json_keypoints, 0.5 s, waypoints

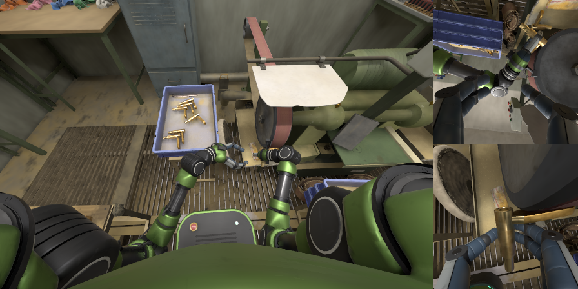R 486 -303 522, 49 -14 -86, -11 -99 10, 19, tips 0 -18 144, 12 18 146, -12 18 146. L 394 -144 695, -5 -94 -35, 100 -4 -4, 51, tips 0 35 145, 12 -34 147, -12 -34 147. Base. Head -4 58. Camera 101 -6 1284, 53 -4 -85, -7 -100 0
{"right": {"points": [427.8, -286.0, 625.4, 488.6, -283.4, 520.2, 484.3, -321.8, 523.9], "thumb": [0.0, -18.0, 144.1], "index": [11.5, 17.9, 146.3], "middle": [-11.5, 18.1, 146.1]}, "left": {"points": [399.2, -31.4, 736.8, 429.2, -145.2, 694.0, 357.9, -142.6, 696.5], "thumb": [0.0, 34.7, 145.2], "index": [11.5, -33.8, 146.5], "middle": [-11.5, -33.8, 146.5]}, "base": [0.0, 0.0, 0.000], "head": [-0.070, 1.012]}

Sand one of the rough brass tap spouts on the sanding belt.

{"right": {"points": [431.4, -286.4, 632.5, 491.6, -291.3, 528.1, 488.9, -315.3, 530.5], "thumb": [0.0, 10.2, 129.1], "index": [11.5, -9.2, 133.3], "middle": [-11.5, -7.0, 135.0]}, "left": {"points": [398.1, -31.1, 736.3, 429.1, -144.8, 694.0, 357.6, -142.8, 696.8], "thumb": [0.0, 34.0, 144.7], "index": [11.5, -33.5, 145.7], "middle": [-11.5, -33.5, 145.7]}, "base": [-0.1, 0.0, 0.001], "head": [-0.086, 1.008]}
